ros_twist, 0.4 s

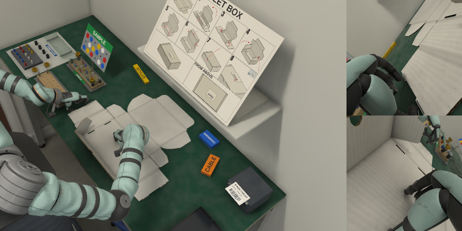R 449 -22 12, 0 1 -100, 8 100 1, 54, tips 11 -8 104, 12 81 106, 5 37 56. L 428 259 6, 30 2 -95, -94 16 -29, 29, tips 13 -11 91, 13 -68 91, 5 -36 62. Base. Camera 11 -763 1216, 45 47 -76, 77 -63 6

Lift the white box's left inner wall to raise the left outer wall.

right_twist: {linear: {x: 0.000, y: 0.000, z: 0.000}, angular: {x: 0.00, y: 0.00, z: 0.00}}
right_gripper: {position: 0.040}
right_thumb: {thumb_x: -0.001, thumb_y: -0.004, thumb_z: -0.001}
right_index: {index_x: -0.001, index_y: 0.007, index_z: 0.000}
right_middle: {middle_x: 0.000, middle_y: 0.002, middle_z: -0.004}
left_twist: {linear: {x: -0.001, y: -0.021, z: -0.001}, angular: {x: 0.00, y: 0.00, z: 0.00}}
left_gripper: {position: 0.028}
left_thumb: {thumb_x: 0.000, thumb_y: 0.000, thumb_z: 0.000}
left_index: {index_x: 0.000, index_y: 0.000, index_z: 0.000}
left_middle: {middle_x: 0.000, middle_y: 0.000, middle_z: 0.000}
cmd_vel: {linear: {x: 0.000, y: 0.000}, angular: {z: 0.000}}
